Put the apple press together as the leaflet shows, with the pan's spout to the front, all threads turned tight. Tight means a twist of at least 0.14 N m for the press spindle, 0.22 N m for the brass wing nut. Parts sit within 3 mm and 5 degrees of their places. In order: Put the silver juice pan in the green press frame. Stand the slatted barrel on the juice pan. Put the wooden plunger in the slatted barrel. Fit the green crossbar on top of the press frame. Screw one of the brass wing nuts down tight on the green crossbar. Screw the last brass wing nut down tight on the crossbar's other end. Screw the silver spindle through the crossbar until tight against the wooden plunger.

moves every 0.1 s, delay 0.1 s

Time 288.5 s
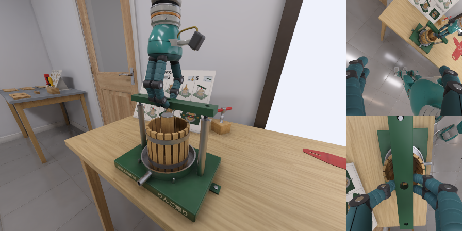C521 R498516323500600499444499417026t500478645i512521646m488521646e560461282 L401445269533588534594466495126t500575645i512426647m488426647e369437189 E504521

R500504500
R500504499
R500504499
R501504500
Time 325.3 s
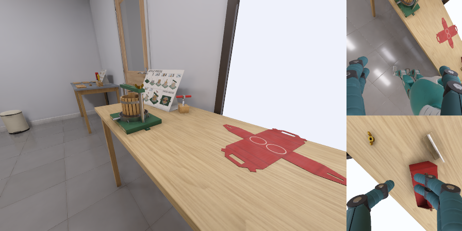C521 R686528250500600500401500490036t500473646i512526646m488526647e635447200 L401445269533588534594467495126t500575645i512426647m488426647e367437190 E504521

B480469500
B481470501
B483472501
B485475500
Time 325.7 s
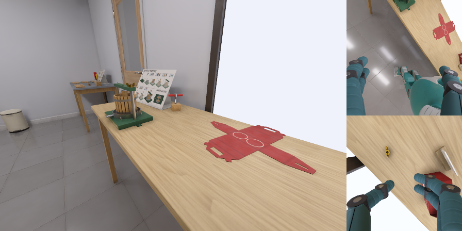C521 R686529250500600500401500490036t500473646i512526646m488526647e636447199 L401445269533588534594467495126t500575645i512426647m488426647e369437189 E504521

B486477500
B487480500
B489483500
B491485500
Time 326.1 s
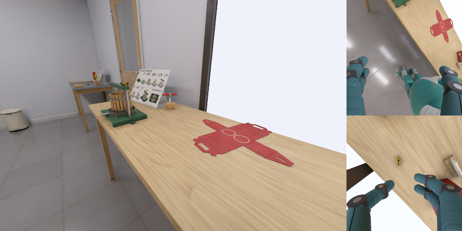C521 R686529250500600500401500490036t500473646i512526646m488526647e636447200 L401445269533588534594467495126t500575645i512426647m488426647e368437190 E504521

B492488500
B494491500
B496494500
B498497500
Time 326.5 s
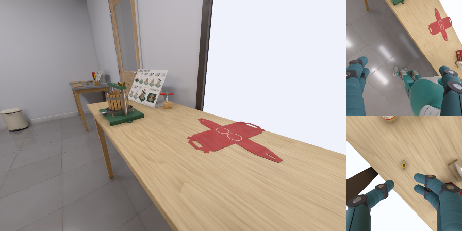C521 R686529250500600500401500490036t500473646i512526646m488526647e636447199 L401445269533588534594467495126t500575645i512426647m488426647e369437189 E504521

hold
hold
hold
hold
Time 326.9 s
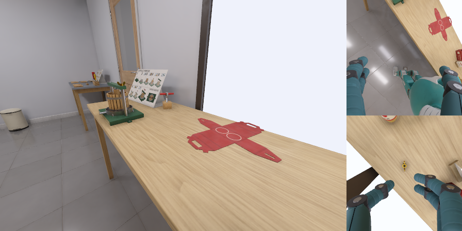C521 R686528250500600500401500490036t500473646i512526646m488526647e637447199 L401445269533588534594466495126t500575645i512426647m488426647e369437189 E504521

hold
R501512499
R501526498
R502540496
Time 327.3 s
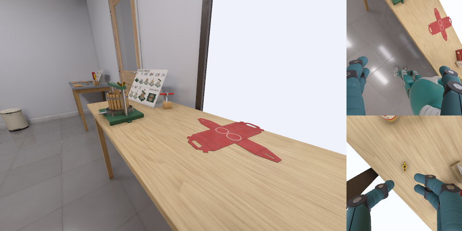C521 R687534249500600500401500490036t500473646i512526646m488526647e637448200 L401445269533588534594466495126t500575645i512426647m488426647e369437189 E504521

R503547495
R502542496
R501528497
R501514498
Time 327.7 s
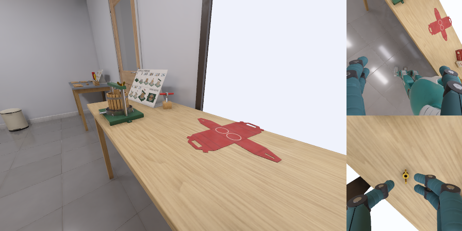C521 R687550248500600500401500490036t500473646i512526646m488526647e638454204 L401445269533588534594466495126t500575645i512426647m488426647e369437189 E504521

hold
R500500500
hold
R499501501t500504500i500496500m500496500
R498507504500501500500t500504499i500498499m500497499
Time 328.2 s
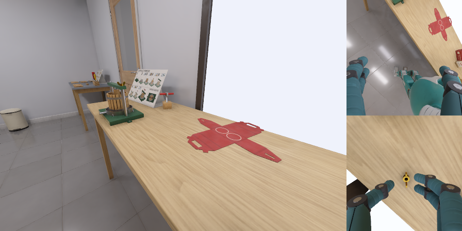C521 R687552248500600500401500490034t500474646i512525646m488525647e639456205 L401445269533588534594466495126t500575645i512426647m488426647e369437189 E504521

R497514506500502500500t500511497i500492498m500492498
R498520505500502500500t500502500i500499500m500498500
R499522504t500507498i500494499m500494499
R499517502t500497501i500501501m500501501
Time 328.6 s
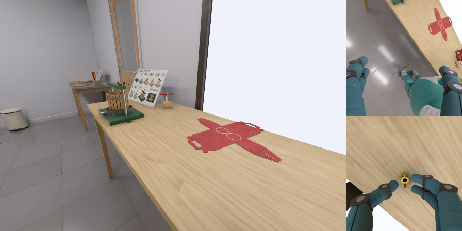C521 R687559249500600500400500492023t500480644i512521646m488521646e639459208 L401445269533588534594466495126t500575645i512426647m488426647e369437189 E504521

R499511501
R500505500t500496502i500502501
hold
hold
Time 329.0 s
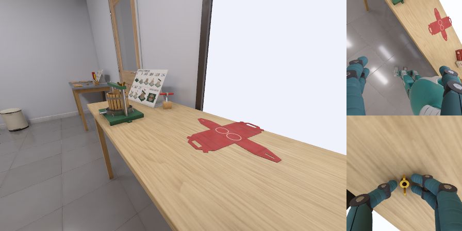C521 R687563250500600500400500492025t500478645i512521646m488520646e639462210 L401445269533588534594466495126t500575645i512426647m488426647e369437189 E504521

hold
Rt500504500i500497500m500497500
Rt500505500i500496500m500496500
hold
Rt500505500i500496500m500496500
Rt500505500i500496500m500496500
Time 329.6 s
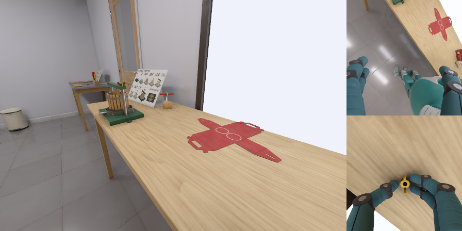C521 R687563250501600500400501492019t500482646i512518646m488517646e639462210 L401445269533588534594466495126t500575645i512426647m488426647e369437189 E504521

Rt500505500i500496500m500496500
R499502500t500505500i500496500m500496500
Rt500505500i500496501m500496501
Rt500501499i500496500m500496500
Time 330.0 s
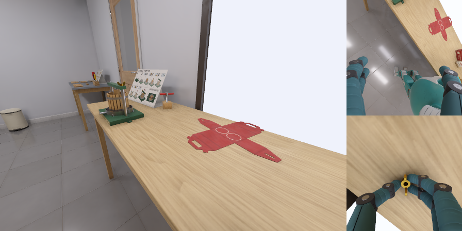C521 R687563250501600500400501492010t500486646i512514646m488513646e639462210 L401445269533588534594466495126t500575645i512426647m488426647e369437189 E504521

Rt500503498i500499499m500499499
Rt500508497i500496498m500496498
Rt500513495i500494497m500494497
R499500500t500513495i500492497m500492497
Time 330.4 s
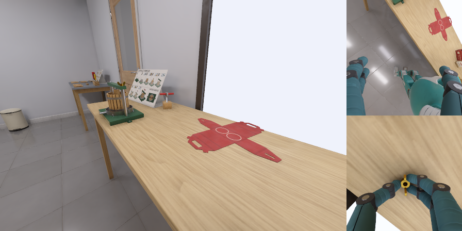C521 R687563250501600500400501492007t500487645i512512646m488512646e639462210 L401445269533588534594466495126t500575645i512426647m488426647e369437189 E504521

R499490500
R498476501
R494460505
R487451510501501499500i500491497
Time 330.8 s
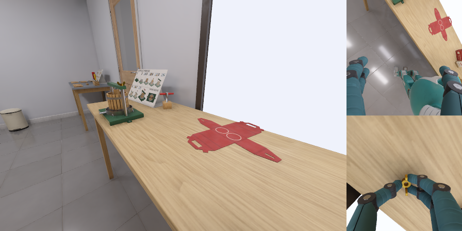C521 R686556250500600500400500492006t500489645i512512646m488512646e639456206 L401445269533588534594467495126t500575645i512426647m488426647e369437189 E504521

R478452517502501497500
R470458523502500495500
R462466528503500494500
R457475530505501493500
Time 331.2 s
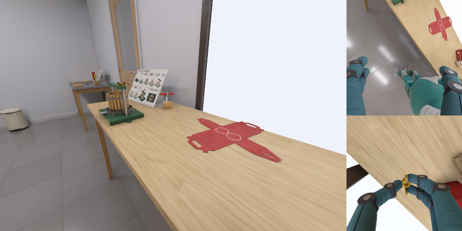C521 R677538257505600502400505493006t500489645i512512646m488512646e637447199 L401445269533588534594467495126t500575645i512426647m488426647e369437189 E504521

R454480532507501492500
R453484531508500493500
R451486531508500494500
R450487530509501494500
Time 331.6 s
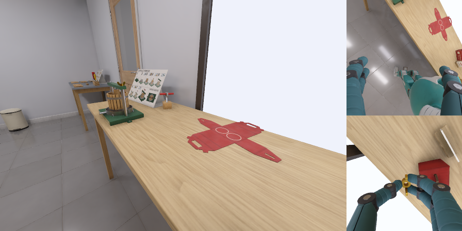C521 R655527273518597513402519494006t500489645i512512646m488512646e635443196 L401445269533588534594467495126t500575645i512426647m488426647e369437189 E504521

R450488529510500496500
R450488527510500498500
R449489526509500499500
R448489526509500500500
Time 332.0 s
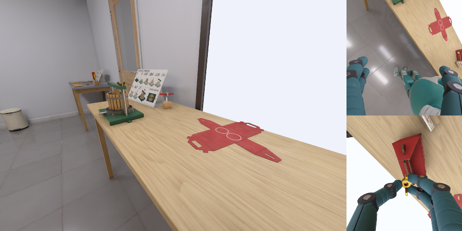C521 R636522284524594525403526498006t500489645i512512647m488512646e636444200 L401445269533588534594467495126t500575645i512426647m488426647e369437189 E504521

R448489525508499502500e501507525
R448490523507499504500
R447489523505499506500
R447490521503499507500
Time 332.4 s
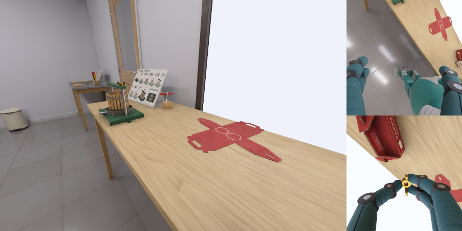C521 R613517296522590537403524500006t500489645i512512647m488512646e636448211 L401445269533588534594467495126t500575645i512426647m488426647e369437189 E504521

R447489521502499507500
R446490520500499507500
R446490519497499508500
R445490518495499508500
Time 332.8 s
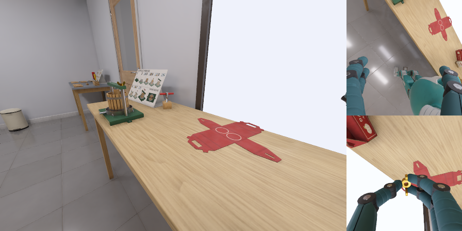C521 R585512306511591539401512499006t500489645i512512647m488512646e631453234 L401445269533588534594467495126t500575645i512426647m488426647e369437189 E504521

R445490517494499507500t500510496i500490496e475503546
R445490516493499506500e470500546
R444489515491500505500
R444492513489500504500
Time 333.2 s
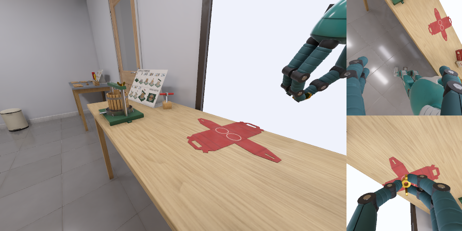C521 R564508313502595532400503497006t500488645i512512646m488511646e622454249 L401445269533588534594467495126t500575645i512426647m488426647e369437189 E504521

R443490513490500503500
R443490512490500502500
R443490510489500500500
R445491508490500499500e443493528
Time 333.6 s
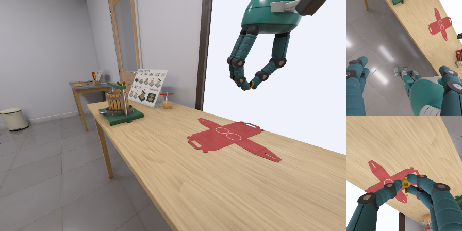C521 R539504318498599515400498497006t500488645i512512646m488511646e602454268 L401445269533588534594467495126t500575645i512426647m488426647e369437189 E504521

R451493506493500499500e449492520
R461494505495501499500
R470496504496501499500
R477497503498500499500
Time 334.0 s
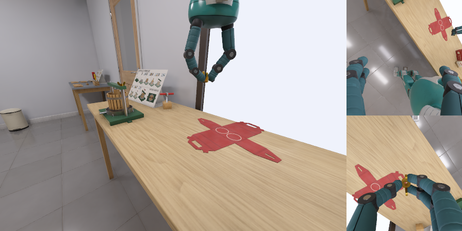C521 R518501320500600503400500498006t500488645i512512646m488511646e580452278 L401446269533588534594467495126t500575645i512426647m488426647e369437189 E504521

R487498501
hold
hold
hold
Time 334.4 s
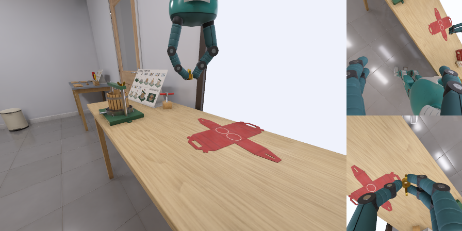C521 R511500321501600501400501498006t500488645i512512646m488511646e572451280 L401446269533588534594466495126t500575645i512426647m488426647e369437189 E504521

hold
B502502500
B504504500
R499501501499500500500 B507507500
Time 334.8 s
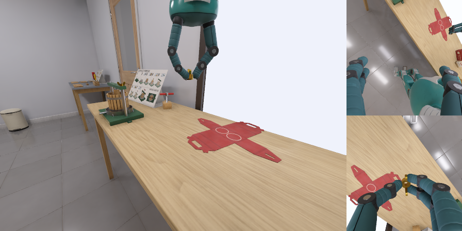C521 R511500321500600501400500498006t500488645i512512646m488511646e572451280 L401445269533588534594467495126t500575645i512426647m488426647e368437190 E504521

R499501501 B510510500
B513513500
B516515500
B518518500
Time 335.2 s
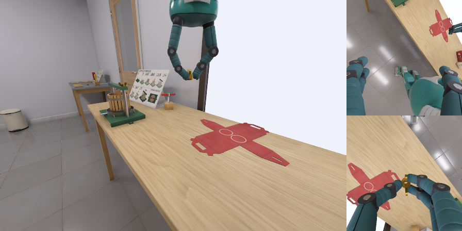C521 R511500321500600500400500498006t500488645i512512646m488511646e572452280 L401445269533588534594467495126t500575645i512426647m488426647e369437189 E504521

B521521500
B523523499
B525525499
B528527500
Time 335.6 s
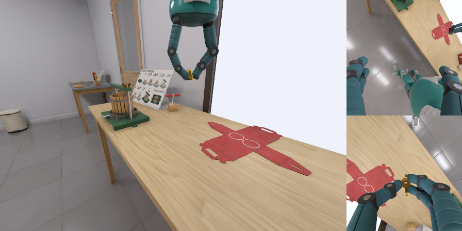C521 R511500321500600500400500498006t500488645i512512646m488511646e571452281 L401445269533588534594467495126t500575645i512426647m488426647e367437191 E504521

R500500501 B529529500
B531530500
B533532500
B535534500
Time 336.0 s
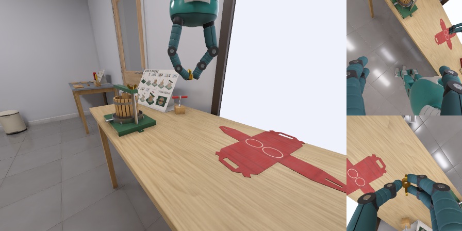C521 R511500321500600500400500498006t500488645i512512646m488511646e572452280 L401445269533588534594467495126t500575645i512426647m488426647e369437189 E504521

B536536499
B537537499
B538538500
B539538500
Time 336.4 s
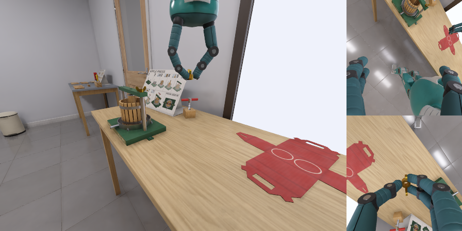C521 R511500321500600500400500498006t500488645i512512646m488511646e572452280 L401445269533588534594467495126t500575645i512426647m488426647e369437189 E504521

B540539499
B540539499
B539539500
B539539500
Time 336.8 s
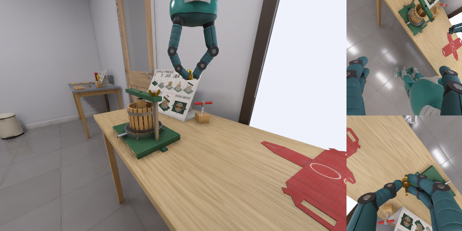C521 R511500321500600500400500498006t500488645i512512646m488511646e572451280 L401446269533588534594467495126t500575645i512426647m488426647e369437189 E504521

Rt500509496i500490495m500491496 B539539500
B538538500
B538537499
B537536499
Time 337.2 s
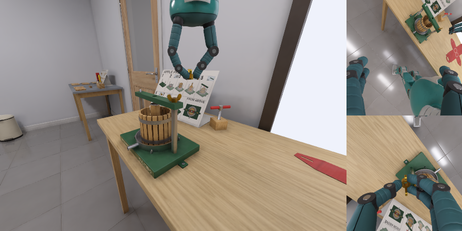C521 R511500321500600500400500498006t500488645i512511645m488511646e570451282 L401446269533588534594466495126t500575645i512426647m488426647e367437191 E504521

B535534500
B534534500
B533532500
B531530500
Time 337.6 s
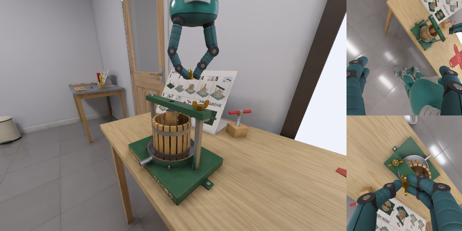C521 R511500321500600500400500498006t500488645i512511645m488511646e572452280 L401445269533588534594467495126t500575645i512426647m488426647e369437189 E504521

B529528500
B527527499
B525525499
B522522500
